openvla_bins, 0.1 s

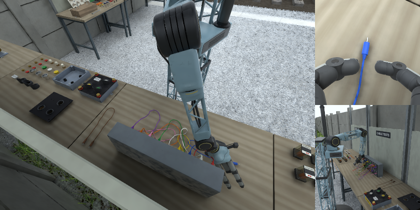R 395 308 779, 68 56 48, -10 71 -69, 24, tips 0 -25 158, 30 125 157, 0 22 160, -30 124 157. Camera 855, -3 -62 -78

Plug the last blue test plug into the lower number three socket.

133 129 130 128 128 128 40 128 128 128 128 128 128 128 128 128 128 128 128
